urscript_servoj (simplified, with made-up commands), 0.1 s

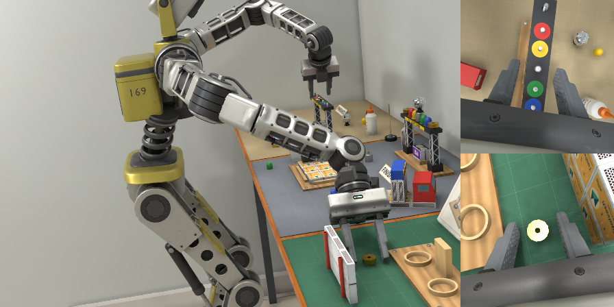R joints 77 81 -107 72 -130 65 107, 348 -720 17, -6 -68 -73, -100 8 0, 47. L joints 111 12 -119 85 -82 96 151, 477 139 151, 4 51 -86, 100 -8 0, 43. Torso joints 377. Base. Camera 73 -1685 542, 5 96 -29, 99 -9 -14
right: servoj([1.3450, 1.4079, -1.8732, 1.2536, -2.2748, 1.1392, 1.8685])
right: rq_move(145)
left: servoj([1.9330, 0.2066, -2.0758, 1.4794, -1.4261, 1.6774, 2.6281])
left: rq_move(155)
set_torso([0.377])
set_base([0.000, 0.000, 0.0000])

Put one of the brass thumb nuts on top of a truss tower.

left: servoj([1.9898, 0.2430, -2.0512, 1.6351, -1.4549, 1.6608, 2.5887])
left: rq_move(143)
set_base([0.000, 0.000, -0.0004])
